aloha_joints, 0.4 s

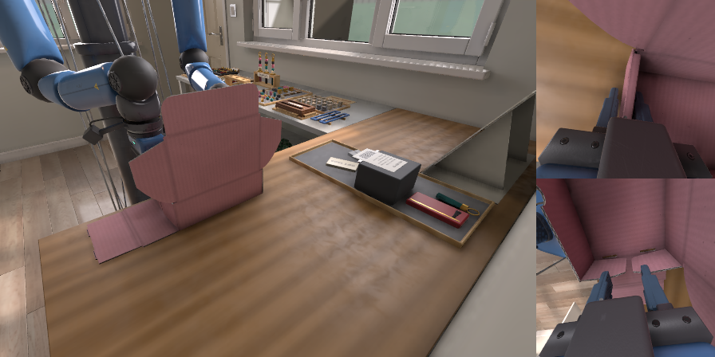R joints -21 6 98 -1 -106 -69, 433 -84 842, -3 -3 -100, 100 -1 -3, 46. L joints -15 -11 99 -9 -59 15, 463 144 783, 51 0 -86, -3 -100 -2, 24. Torso joints 720. Base. Camera 963 -205 1158, -66 54 -53, 64 77 0
[-0.261, -0.194, 1.734, -0.154, -1.033, 0.269, 0.25, -0.361, 0.096, 1.704, -0.015, -1.846, -1.200, 0.49, 0.720, 0.000, 0.000, 0.000]

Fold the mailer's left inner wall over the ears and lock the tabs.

[-0.262, -0.208, 1.759, -0.152, -1.011, 0.287, 0.25, -0.360, 0.092, 1.694, -0.013, -1.839, -1.200, 0.50, 0.719, 0.000, 0.000, -0.001]
